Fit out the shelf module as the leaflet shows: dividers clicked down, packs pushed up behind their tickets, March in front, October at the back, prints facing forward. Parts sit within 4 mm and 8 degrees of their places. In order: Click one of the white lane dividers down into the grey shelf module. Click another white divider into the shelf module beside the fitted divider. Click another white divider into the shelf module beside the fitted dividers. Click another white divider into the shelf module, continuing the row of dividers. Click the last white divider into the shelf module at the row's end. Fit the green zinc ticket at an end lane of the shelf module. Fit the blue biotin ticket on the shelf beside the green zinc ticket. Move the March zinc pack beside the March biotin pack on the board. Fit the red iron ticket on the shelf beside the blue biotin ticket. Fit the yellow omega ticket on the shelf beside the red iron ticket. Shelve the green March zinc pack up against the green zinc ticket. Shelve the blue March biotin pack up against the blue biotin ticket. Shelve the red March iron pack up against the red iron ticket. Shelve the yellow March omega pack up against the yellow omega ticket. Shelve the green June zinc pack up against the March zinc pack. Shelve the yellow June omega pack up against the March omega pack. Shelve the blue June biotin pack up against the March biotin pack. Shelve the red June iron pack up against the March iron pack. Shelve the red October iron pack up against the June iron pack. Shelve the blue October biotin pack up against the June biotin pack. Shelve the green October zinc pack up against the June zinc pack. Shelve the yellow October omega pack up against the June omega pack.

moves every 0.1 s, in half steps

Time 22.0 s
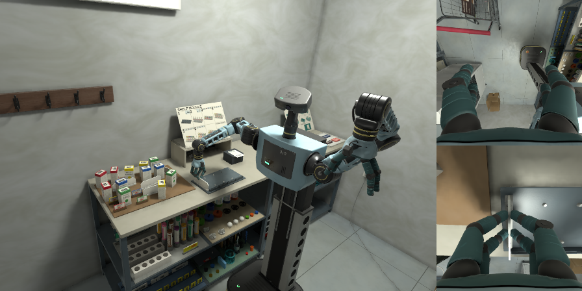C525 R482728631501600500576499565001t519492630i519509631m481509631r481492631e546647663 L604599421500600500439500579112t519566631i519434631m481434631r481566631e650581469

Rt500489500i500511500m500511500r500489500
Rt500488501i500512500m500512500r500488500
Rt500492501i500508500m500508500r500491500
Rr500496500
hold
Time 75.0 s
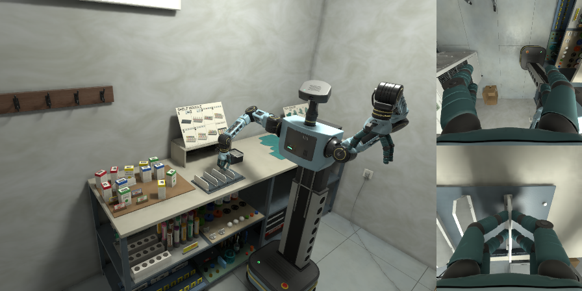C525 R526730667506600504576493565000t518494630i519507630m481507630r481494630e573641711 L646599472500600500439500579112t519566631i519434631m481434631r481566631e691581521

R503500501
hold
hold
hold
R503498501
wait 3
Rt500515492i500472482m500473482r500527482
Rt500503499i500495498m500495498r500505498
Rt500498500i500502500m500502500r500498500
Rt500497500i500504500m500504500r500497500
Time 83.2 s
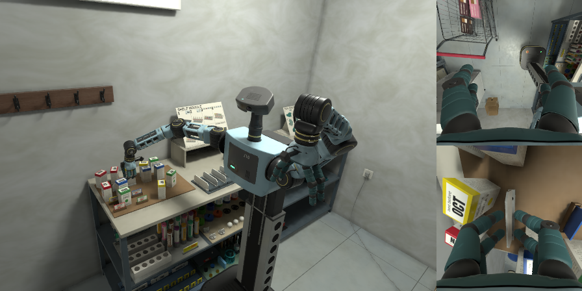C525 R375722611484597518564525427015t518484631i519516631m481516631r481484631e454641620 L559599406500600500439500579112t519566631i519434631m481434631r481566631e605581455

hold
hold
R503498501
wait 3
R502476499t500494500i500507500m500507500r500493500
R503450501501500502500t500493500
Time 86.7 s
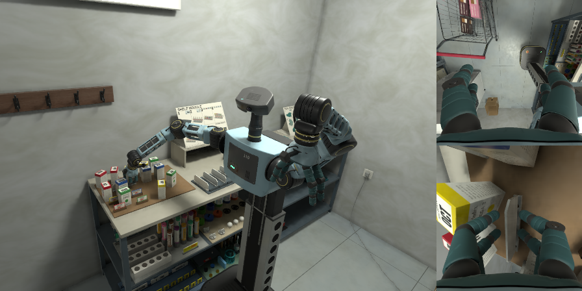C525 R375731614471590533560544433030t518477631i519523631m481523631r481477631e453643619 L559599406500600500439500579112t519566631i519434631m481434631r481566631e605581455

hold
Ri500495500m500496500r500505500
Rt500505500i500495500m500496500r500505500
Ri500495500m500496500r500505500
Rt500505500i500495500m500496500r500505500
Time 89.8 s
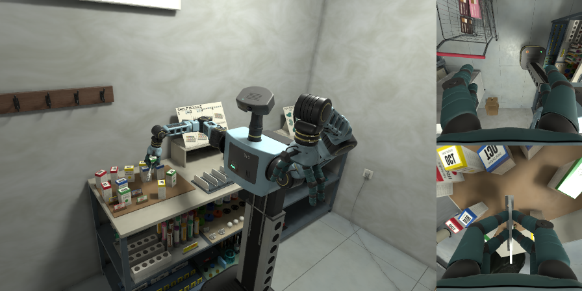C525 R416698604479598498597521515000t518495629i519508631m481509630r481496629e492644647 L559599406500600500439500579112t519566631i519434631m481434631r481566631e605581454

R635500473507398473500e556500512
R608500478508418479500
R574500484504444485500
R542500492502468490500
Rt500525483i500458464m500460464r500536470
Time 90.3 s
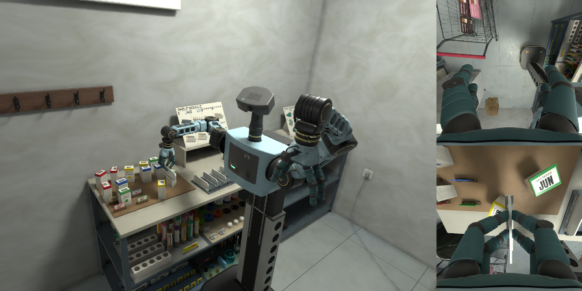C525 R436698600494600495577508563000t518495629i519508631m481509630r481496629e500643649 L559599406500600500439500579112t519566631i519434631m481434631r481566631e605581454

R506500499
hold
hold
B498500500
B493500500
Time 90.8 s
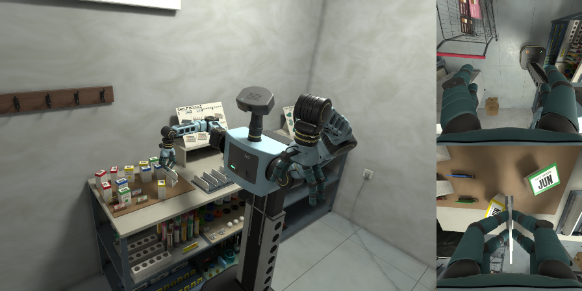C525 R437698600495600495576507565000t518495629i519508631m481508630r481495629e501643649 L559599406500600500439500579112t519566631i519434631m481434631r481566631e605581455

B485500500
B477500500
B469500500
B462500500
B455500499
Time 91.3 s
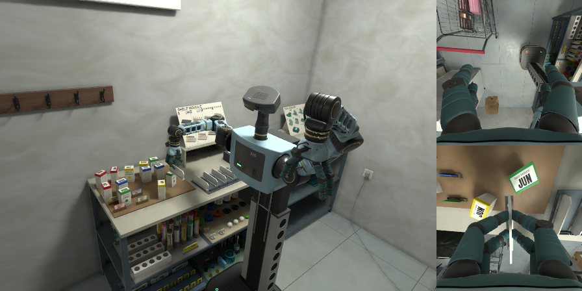C525 R447698608495600495576507565000t518495629i519508631m481508630r481495629e511643657 L570599414500600500439500579112t519566631i519434631m481434631r481566631e616581463

B449500499
B444500500
R503498501 B439500500
B435500499
Rt500525484m500459463r500536471 B431500499
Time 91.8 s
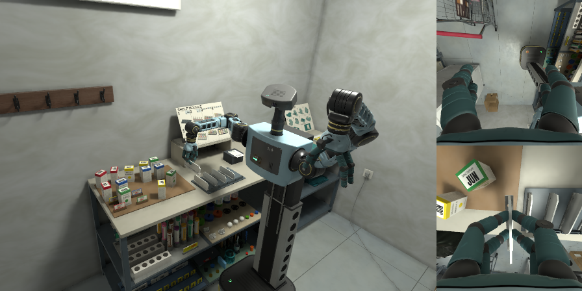C525 R471698626495600495576507565000t518495629i519508631m481508630r481495629e535643675 L593599432500600500439500580112t519566631i519434631m481434631r481566631e639581481

B429500500
B428500500
B428500499
B429500499
B431500499
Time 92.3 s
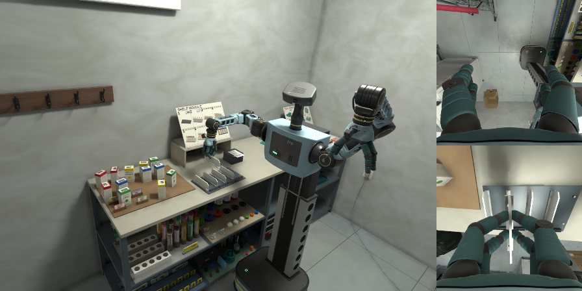C525 R501698649495600495576507565000t518495629i519508631m481508630r481495630e565643698 L623599455500600500440500580112t519566631i519434631m481434631r481566631e668581503

B433500500
B436500500
B440500500
B446500499
B452500499
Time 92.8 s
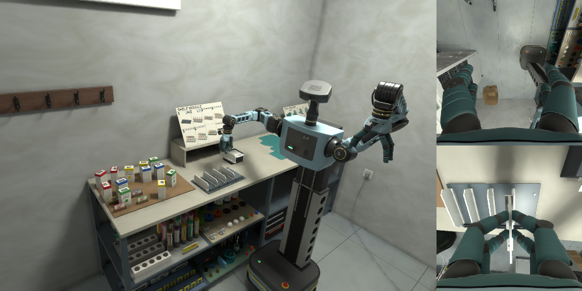C525 R528698669495600495576507565000t518495629i519508631m481508630r481495630e591643718 L649599475500600500440500580112t519566631i519434631m481434631r481566631e694581523

B458500500
B464500500
B472500500
Rt500524485i500458463m500459462r500535472 B480500500
B488500500
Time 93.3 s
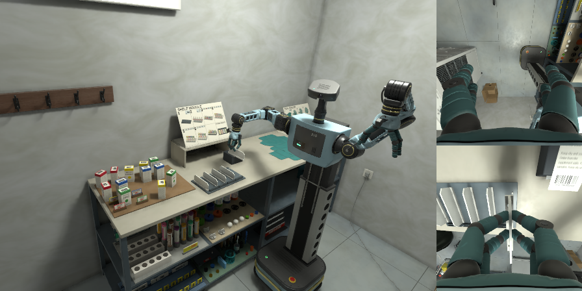C525 R541697680495600495576507565000t518495629i519508631m481508630r481495630e605643728 L663599486499600500440500580112t519566631i519434631m481434631r481566631e708581533

hold
hold
hold
hold
hold
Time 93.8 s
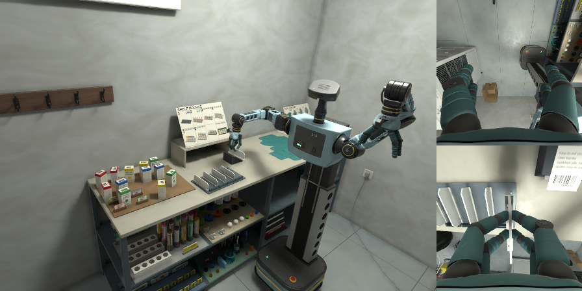C525 R541698680495600495576507565000t518495629i519508631m481508630r481495630e606643729 L662599485500600500440500580112t519566631i519434631m481434631r481566631e709581534

hold
R498526501505500496500
R494558501511502491500
R491602500512502488500
R493628499511502491500e444494488
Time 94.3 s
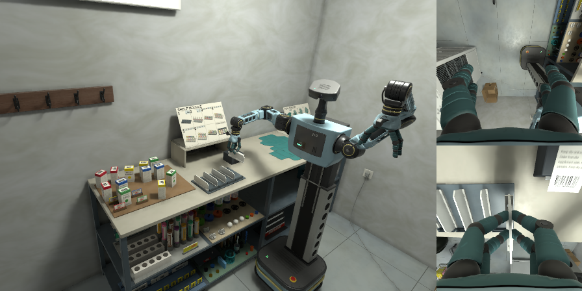C525 R541705680499600500577501564000t518495629i519508631m481508630r481495630e600642728 L663599486500600500440500580112t519566631i519434631m481434631r481566631e709581534

R498626501e450500485
R501602502504500498500e462502489
R503562503m500459461
hold
hold
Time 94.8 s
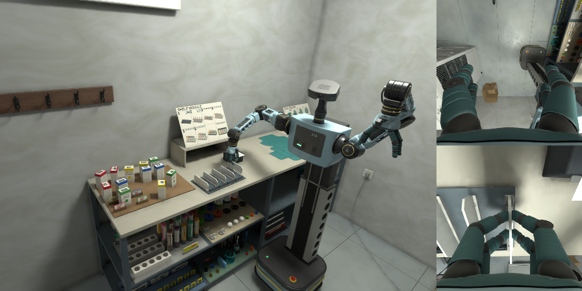C525 R540725680502600503577497564000t518495629i519508631m481508630r481495630e593641726 L663599486500600500440500580112t519566631i519434631m481434631r481566631e709581534

hold
R502500499
hold
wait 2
R501502497
R500506496
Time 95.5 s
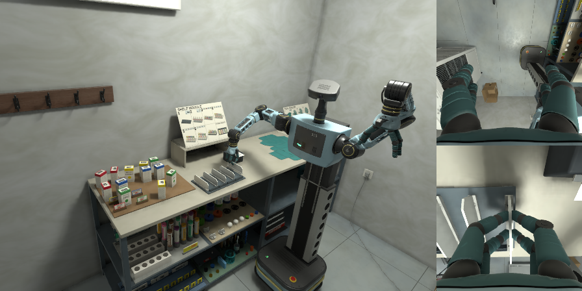C525 R540725680502600503577497564000t518495629i519508631m481508630r481495630e592641726 L663599486500600500440500580112t519566631i519434631m481434631r481566631e709581534

R500512496
R501518497
R502522499
R503524501t501524486m500459460r500535473
R501524502
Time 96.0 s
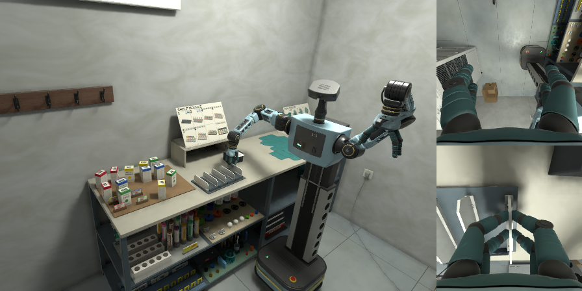C525 R540729679502600503577497564000t519495630i519508631m481508630r481495630e590641725 L663599486500600500440500580112t519566631i519434631m481434631r481566631e709581534

R503524501
R501518502
R503512501
R500506500
R500502500
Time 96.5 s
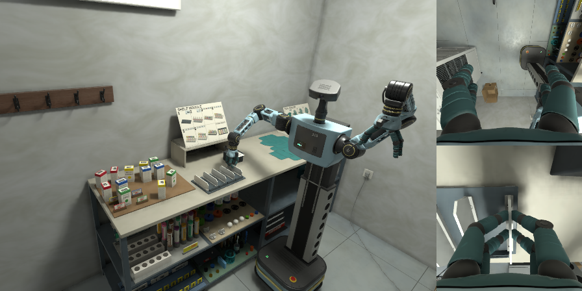C525 R540730680501600503577497564000t519495630i519508631m481508630r481495630e589641725 L663599486500600500440500580112t519566631i519434631m481434631r481566631e709581534

hold
hold
hold
R500500500
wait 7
Rt500523487i500460465m500460464r500534475
Rt500511494i500477486m500477485r500518490
Rt500499500i500501500m500501500r500499500
Rt500498500i500502500m500502500r500498500
Rt500496500i500504500m500504500r500496500
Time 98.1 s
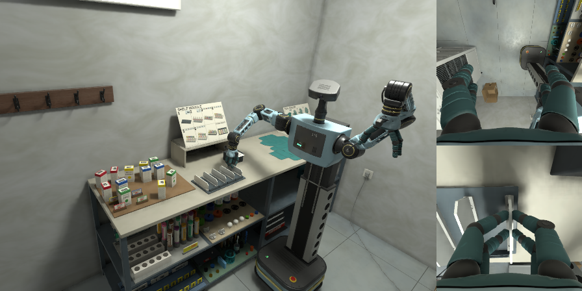C525 R540730679502600503577497564002t519493630i519511631m481511631r481493630e589641725 L663599486500600500440500580112t519566631i519434631m481434631r481566631e709581534

Rt500487501i500511500m500511500r500487501
Rt500484501i500514500m500515500r500483501
R503500501t500488501i500511500m500511501r500487501
Ri500505500m500504500
Rt500499500
Rm500499500
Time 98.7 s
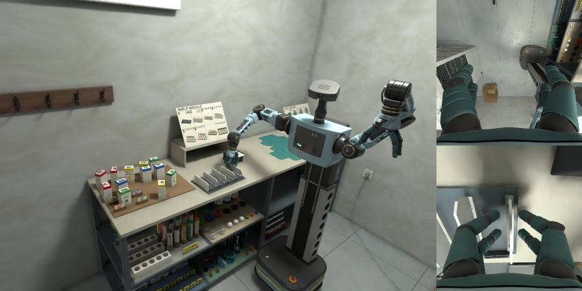C525 R540731679502600503577497564029t519478631i519523631m481523631r481477631e589641725 L663599486500600500440500580112t519566631i519434631m481434631r481566631e709581534

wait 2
R503484501
R503462501
R502430499
R500398500
R482386484500484500500e511502504
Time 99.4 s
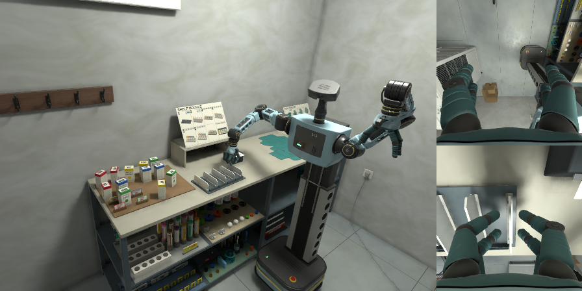C525 R540721679501600503577497564029t519478631i519523631m481523631r481477631e593640726 L663599486500600500440500580112t519566631i519434631m481434631r481566631e709581534

R456390461500460500500e468506488
R424420433499432498500
R400454413499412498500
R386480402497400499500
R381492396496396502500
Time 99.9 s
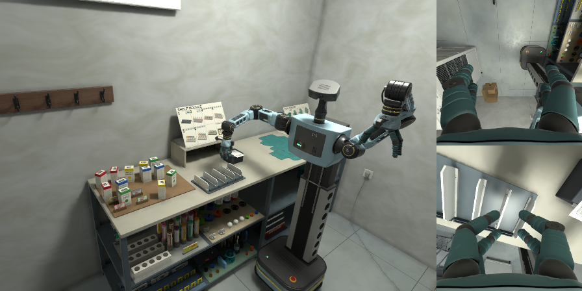C525 R525706667501600503542497591029t519478631i519523631m481523631r481477631e578640719 L663599486500600500440500580112t519566631i519434631m481434631r481566631e709581534

R380496394496394502500
R380498394496394502500
R384498397496396502500
R386500398496398502500e413494370
R400498409496410502500e432496377
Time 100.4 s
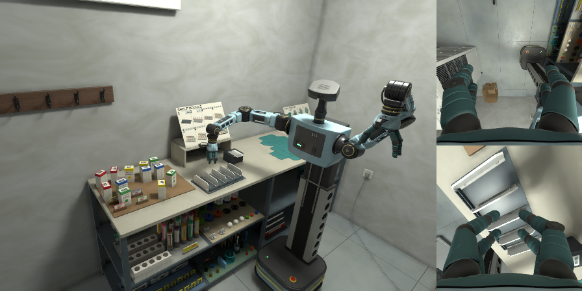C525 R501706646502600501470499595029t519478631i519523631m481523631r481477631e556638696 L663599486500600500440500580112t519566631i519434631m481434631r481566631e709581534

R420498429497428503500e451498395
R448498453497452503500e473500429
hold
hold
hold
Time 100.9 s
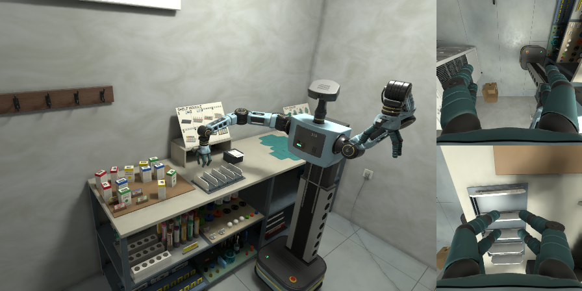C525 R490706636501600500440501580029t519478631i519523631m481523631r481477631e549638682 L663599486500600500440500580112t519566631i519434631m481434631r481566631e709581534

hold
R500500500
R500500500
hold
hold
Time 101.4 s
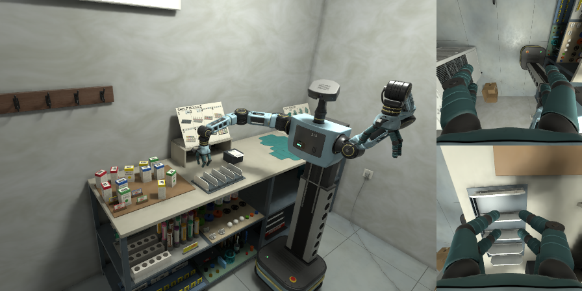C525 R489706636500600500440500580029t519478631i519523631m481523631r481477631e549638682 L663599486500600500440500580112t519566631i519434631m481434631r481566631e709581534

B504500500
B510500500
B517500500
B524500500
B531500500
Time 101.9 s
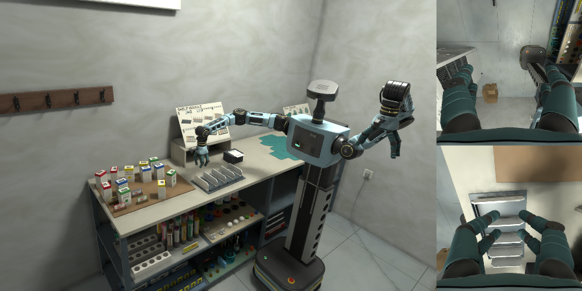C525 R485706632500600500440500580029t519478631i519523631m481523631r481477631e544638678 L658599482500600500440500580112t519566631i519434631m481434631r481566631e704581530

B537500500
B542500500
B547499500
B551499500
B555500500
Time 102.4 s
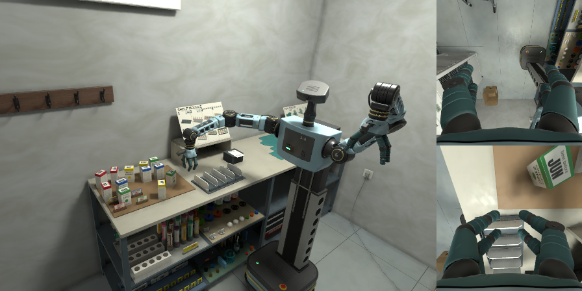C525 R466706619500600500440500580029t519478631i519523631m481523631r481477631e526638664 L640599468500600500440500580112t519566631i519434631m481434631r481566631e685581517

B557500500
B559500501
B560500501
B560500500
B559499500
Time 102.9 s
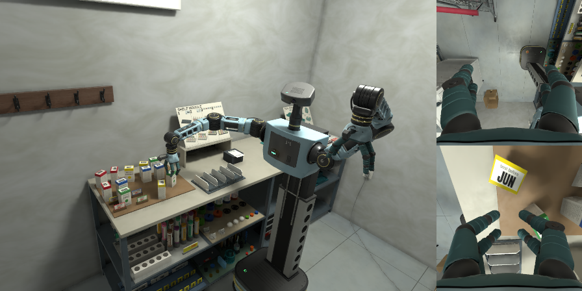C525 R442706600500600500440500580029t519478631i519523631m481523631r481477631e502638646 L615599450500600500440500580112t519566631i519434631m481434631r481566631e661581498

B558499500
B556500500
B552500500
B548500500
B543500500
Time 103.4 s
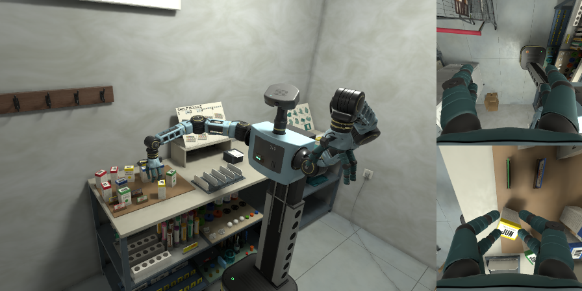C525 R419707583501600500440500580029t519478631i519523631m481523631r481477631e479638629 L592599432500600500440500580112t519566631i519434631m481434631r481566631e639581481

B538500500
B533500501
B527500500
B519500500
B512499500
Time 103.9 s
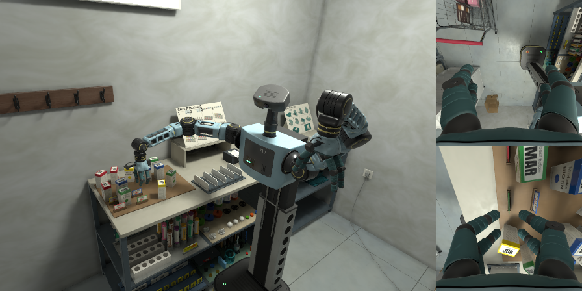C525 R406707573501600500440500580029t519478631i519523631m481523631r481477631e466638619 L579599423500600500440500580112t519566631i519434631m481434631r481566631e626581472

hold
hold
hold
hold
hold
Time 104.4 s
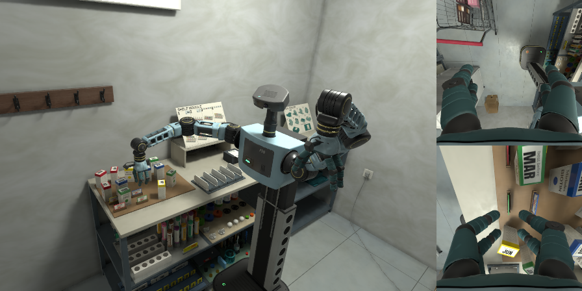C525 R405706573500600500440500580029t519478631i519523631m481523631r481477631e465638619 L579599423500600500439500580112t519566631i519434631m481434631r481566631e625581471

hold
hold
hold
hold
hold
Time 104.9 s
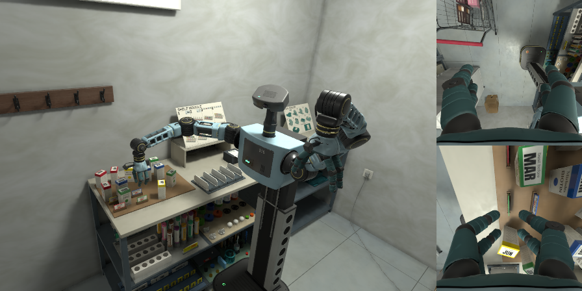C525 R405706573500600500440500580029t519478631i519523631m481523631r481477631e465638618 L579599423500600500439500580112t519566631i519434631m481434631r481566631e625581471

hold
hold
R502518499
R502538499
R502568499
